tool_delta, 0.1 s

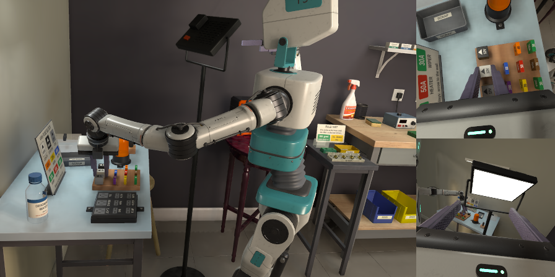R 222 93 1704, -85 7 -52, -52 -8 85, 128. L -334 560 1160, -7 90 43, 98 0 17, 27. Base. Camera 597, 3 32 95, 99 -10 0

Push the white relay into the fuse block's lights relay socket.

L502500497500500500473 B500500500
